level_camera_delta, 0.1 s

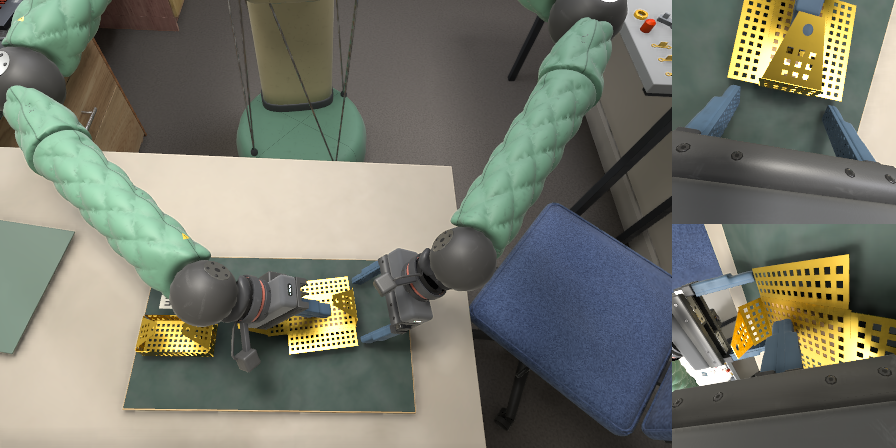R -5 681 211, 76 64 9, -63 77 -8, 0. L 67 693 220, -58 81 -8, -13 1 99, 92. Camera 723, 2 88 48, 100 -3 0

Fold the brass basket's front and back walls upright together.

R501507500500500501500 L493502499501500500500
